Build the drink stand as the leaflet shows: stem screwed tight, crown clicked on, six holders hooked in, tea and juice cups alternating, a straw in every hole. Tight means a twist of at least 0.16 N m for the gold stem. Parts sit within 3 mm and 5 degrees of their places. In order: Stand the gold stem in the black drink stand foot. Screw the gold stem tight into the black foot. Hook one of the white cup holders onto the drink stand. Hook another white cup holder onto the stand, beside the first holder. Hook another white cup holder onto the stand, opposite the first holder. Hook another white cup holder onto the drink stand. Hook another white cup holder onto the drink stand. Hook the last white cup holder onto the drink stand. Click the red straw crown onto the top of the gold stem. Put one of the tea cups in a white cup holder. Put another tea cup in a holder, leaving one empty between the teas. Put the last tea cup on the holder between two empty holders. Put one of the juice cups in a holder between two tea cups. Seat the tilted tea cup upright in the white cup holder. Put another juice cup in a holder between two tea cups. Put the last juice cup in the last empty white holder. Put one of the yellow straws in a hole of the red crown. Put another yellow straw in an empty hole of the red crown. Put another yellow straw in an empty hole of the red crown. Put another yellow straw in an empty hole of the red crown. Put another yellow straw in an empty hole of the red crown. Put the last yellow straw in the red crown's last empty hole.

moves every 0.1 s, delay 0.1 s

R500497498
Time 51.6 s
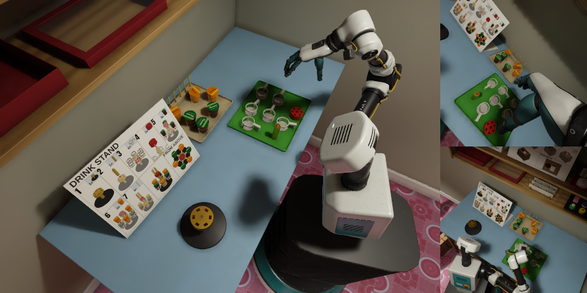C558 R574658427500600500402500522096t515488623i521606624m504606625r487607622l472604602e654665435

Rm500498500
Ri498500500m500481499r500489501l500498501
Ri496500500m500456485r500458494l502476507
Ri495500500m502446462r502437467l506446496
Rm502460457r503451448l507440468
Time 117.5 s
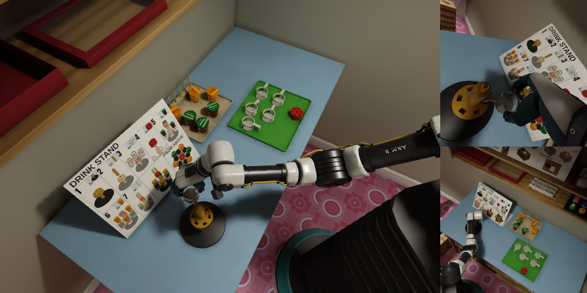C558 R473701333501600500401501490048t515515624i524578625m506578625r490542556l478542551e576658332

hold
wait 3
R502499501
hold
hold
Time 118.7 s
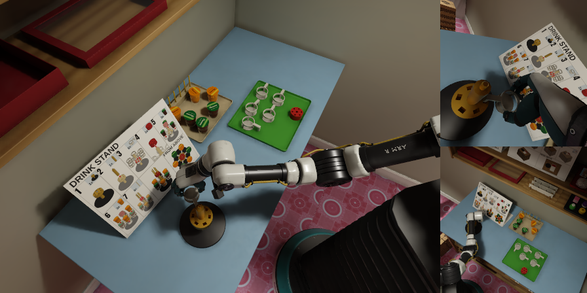C558 R473701333500600500401500490048t516515624i524578625m506577625r490543556l478542551e577658332

R499501502502502499500
R499503501t501522496
R500503500
R502504500501500500500
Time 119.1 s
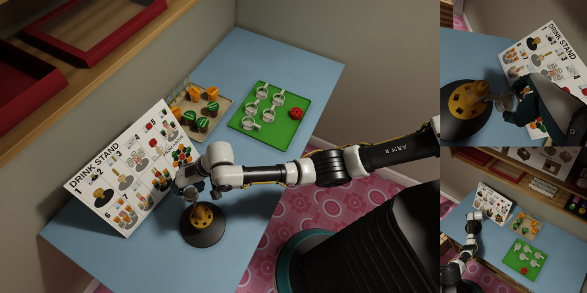C558 R473702334501600502400501492048t516515624i524578625m506577625r490543556l478542551e576657332

R502503500
R502504499501500501500
R502504499502500501500
hold
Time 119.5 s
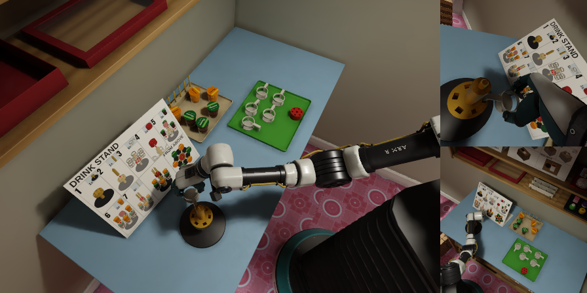C558 R473704334501600503400501492048t516515624i524578625m506577625r490543556l478542551e576658331

hold
hold
R502496497506499502500t500522496
R502493495511498503500
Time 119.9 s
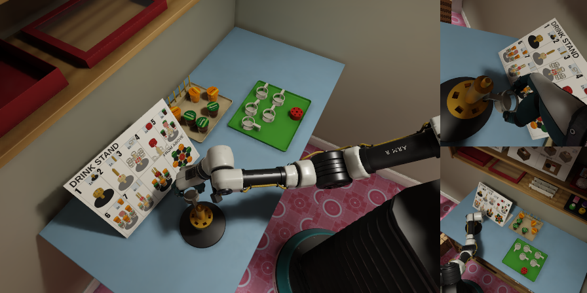C558 R473705334501600504400501492048t516515624i524578625m506578625r490543556l478542551e576658331

R502495495511498502500
R502498498506499501500
R501502499
R501502500501500501500
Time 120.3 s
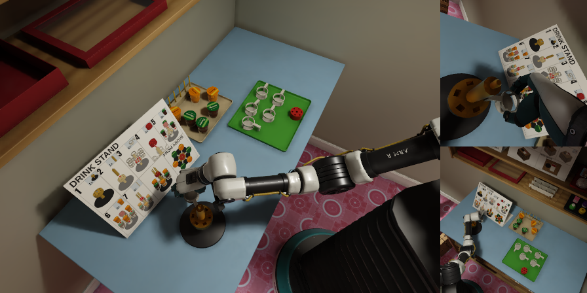C558 R473704333498599515401500490048t515515624i524578625m506578625r490543556l478542551e578659327

R501502500
R502502500501500501500
hold
hold
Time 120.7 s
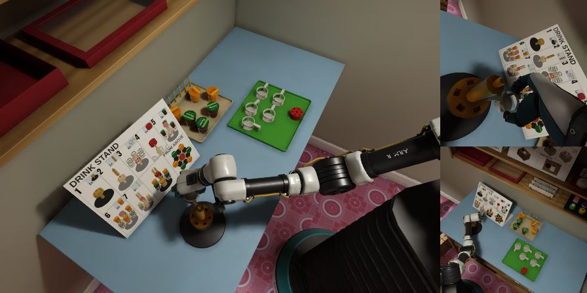C558 R473706333497599516401499490048t515515624i524578625m506578625r490543556l478542551e578660327

R501498499
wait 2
R501499499501500501500
R501501499502501502500
R502503500502501502500
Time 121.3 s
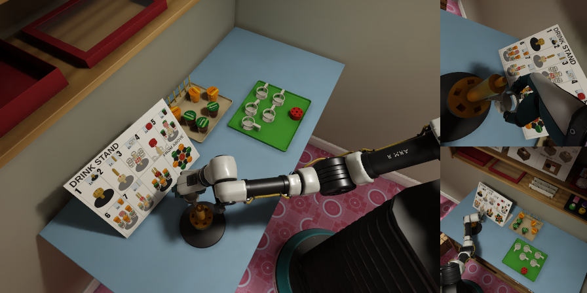C558 R473706333496598517401498490048t515515624i524578625m506578625r490543556l478542551e578660327

R502504499502501502500
R501504499502500501500
R501503499
R501502499t503522496
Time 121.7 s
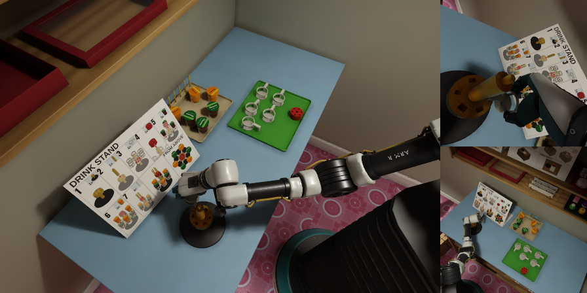C558 R473708333495598520401497491048t515515624i524578625m506578625r490543556l478542551e579661326

hold
hold
hold
R501500499t501511499i499494500m500495499
Rt499500500i500499500m500499500
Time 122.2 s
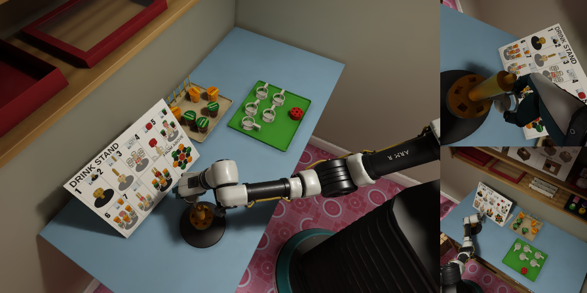C558 R473709334495598520401497490048t515515624i524578625m506578625r490543556l478542551e579661326

Rt500498500i500502500m500502500
Rt500496500i500504500m500504500
R502497499t501491500i500510500m500510500r500499502l500499501
R502494499t501487500i500513500m500513499r500500504l501497503
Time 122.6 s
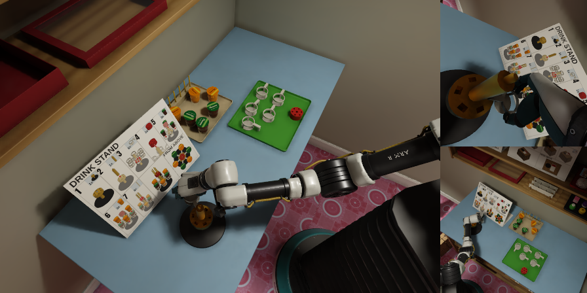C558 R473709333495598520401497491054t514512624i524581625m506581626r490543556l478542551e579661326

R502485501500500500500t501492500i500508500m500509499r500499504l501498505
R505479506r500497504
R512481519499499499500r500498504l500500502
R521491533498498498500t500501500r500499505l500500502
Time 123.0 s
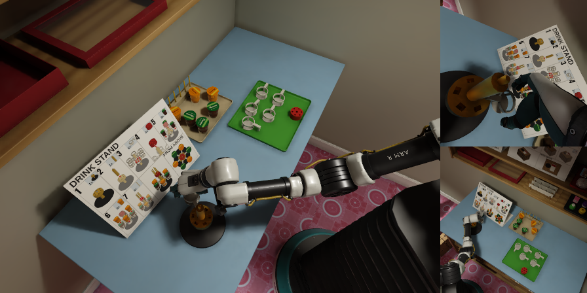C558 R473705334495598520401497490076t515501624i524592625m506592625r490541561l479539555e580661327

R528497545497497498500r500501503
R531499549497497498500r500500502l501500502
R532499550497497498500r500500501
R531499549497497498500l500500502
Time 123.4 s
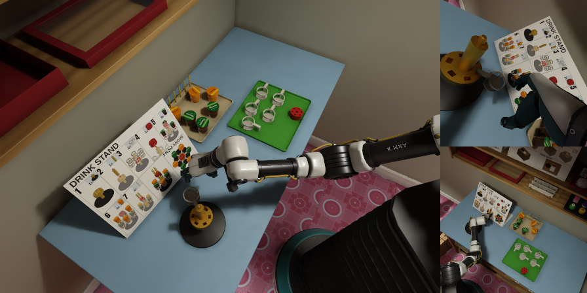C558 R483703350496599516401499487075t515502624i524592625m506592625r490540565l478539558e588665343

R531500549497497499500
R531502549497497499500l500500501
R532504550497497499500
R532504550496497499500
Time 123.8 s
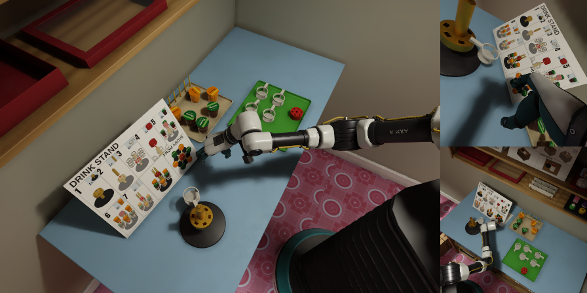C558 R495704370497599513401500483075t515502624i524592625m506592625r490540566l478539559e600661366

R531506550496497499500
R531507549497497499500
R531509549497497499500
R531510548497496499500
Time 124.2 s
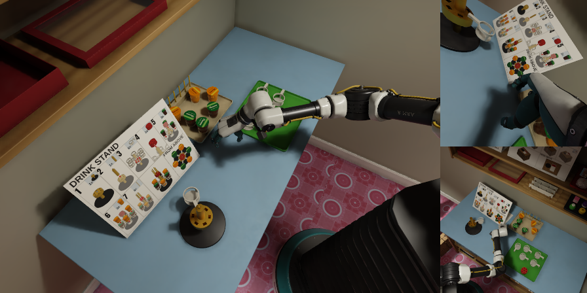C558 R507707390498600508402500479075t515502624i524592625m506592625r490540566l478539559e611647387

R530511548497497499500
R530511547497497499500
R529510546497497499500
R527509542497497499500
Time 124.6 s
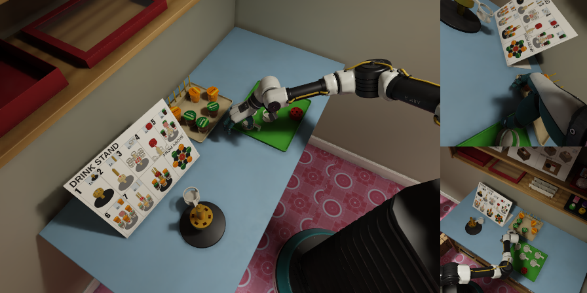C558 R519712409499600504403500474075t515502624i524592625m506592625r490540566l478539559e615633397

R522507534
R518505526498498500500
R512503517
R508501509
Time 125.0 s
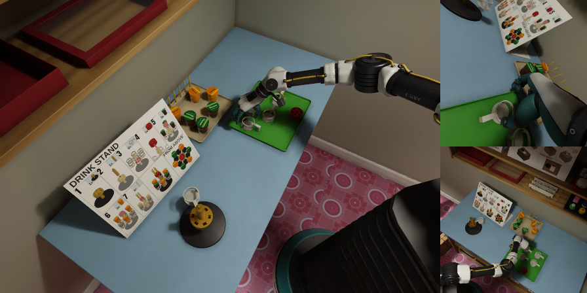C558 R528716425499600501404500471075t515502624i524592625m506592625r490540566l478539559e613630398

R504499503500500499500
hold
hold
hold
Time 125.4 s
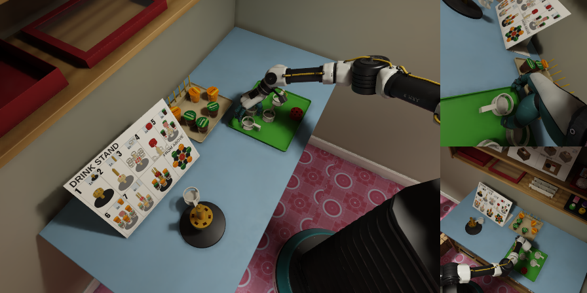C558 R530717428500600500404500471075t515502624i524592625m506592625r490540566l478539559e611631397

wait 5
R501497497
R501497496
hold
hold
